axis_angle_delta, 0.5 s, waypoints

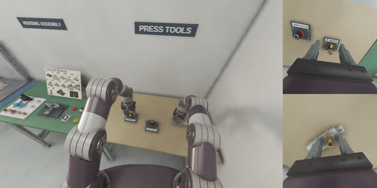R 547 -310 37, 0 0 -100, 57 82 0, 52. L 497 91 201, 1 -1 -100, 17 98 0, 60. Base. Camera 26 -1 868, 71 1 -70, 1 -100 0

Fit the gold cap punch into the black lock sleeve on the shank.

right position: 0.0 0.1 -0.1; rotation: 0.11 0.07 -0.99 0.3; gripper: 0.0
left position: 0.0 0.0 0.0
base: 0.0 0.0 0.0
